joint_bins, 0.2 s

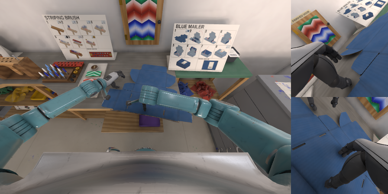R joints 52 13 -76 105 18 -95 78, 421 5 22, -10 1 -100, 100 1 -10, 84, tips 15 -2 125, 21 96 125, 5 98 125. L joints 40 45 -57 92 25 -15 30, 577 174 33, 43 -26 -87, -74 45 -50, 62, tips 15 -9 124, 21 -86 126, 4 -86 125. Torso joints 337. Base. Head 0 57. Camera 127 0 539, 54 0 -84, 0 -100 0

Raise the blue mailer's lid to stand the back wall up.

128 128 128 128 128 128 128 223 128 128 128 128 128 128 128 128 128 119 132 134 137 123 126 130 171 128 128 128 128 128 128 128 128 128 128 128 128 128 128 128
